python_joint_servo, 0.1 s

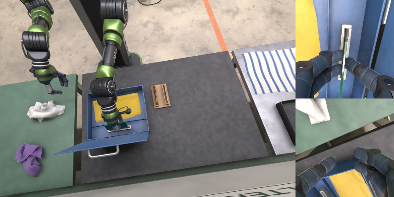R joints -15 -6 117 -25 -70 -144, 503 -158 166, 14 0 -99, -93 34 -13, 26, tips 0 -22 146, 12 21 146, -12 21 147. L joints -14 26 62 -16 -40 -159, 711 91 84, 16 0 -99, 99 -1 16, 0, tips 0 7 145, 12 -8 146, -12 -8 146. Torso joints 766. Base. Camera 887 264 835, -36 -2 -93, 15 99 -7
right.servo_j([-0.264, -0.097, 2.036, -0.435, -1.222, -2.515])
right.gripper.move(0.026)
right.move_thumb(0.000, -0.022, 0.146)
right.move_index(0.012, 0.021, 0.146)
right.move_middle(-0.012, 0.021, 0.147)
left.servo_j([-0.243, 0.453, 1.075, -0.283, -0.703, -2.771])
left.gripper.move(0.000)
left.move_thumb(0.000, 0.007, 0.145)
left.move_index(0.012, -0.008, 0.146)
left.move_middle(-0.012, -0.008, 0.146)
torso.move(0.766)
base.move(0.000, 0.000, 0.000)

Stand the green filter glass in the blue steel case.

right.move_index(0.012, 0.021, 0.147)
left.servo_j([-0.237, 0.450, 1.064, -0.281, -0.688, -2.774])
left.move_thumb(0.000, -0.004, 0.140)
left.move_index(0.012, 0.002, 0.142)
left.move_middle(-0.012, 0.002, 0.142)
